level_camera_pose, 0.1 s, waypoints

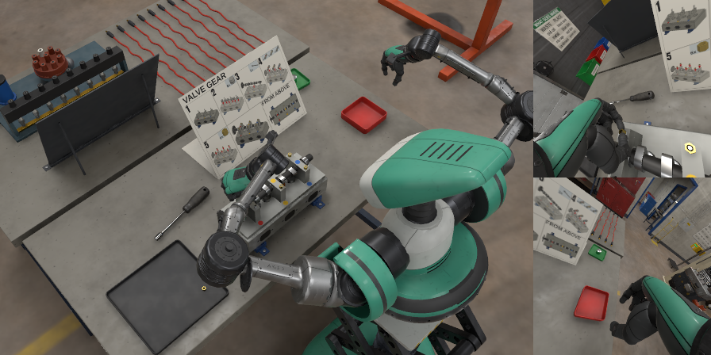R 363 1153 1266, 1 100 0, -43 1 90, 22, tips 15 21 124, 16 72 125, 6 44 74, -10 40 66, -21 39 60. L -101 1248 890, 1 100 1, 99 -1 -15, 0, tips 18 -35 106, 20 -56 108, 6 -45 62, -10 -42 56, -22 -41 51. Base. Camera 1404, -1 80 61, 100 2 0
R591788566501600500457501590022t500500500i500500500m500500500r500500500l500500500 L475812473501600501599499485000t500500500i500500500m500500500r500500500l500500500 B500500500

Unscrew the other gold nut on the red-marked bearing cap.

R591788567 L475812472500600500585500553000t502493497i500507496 B500501500
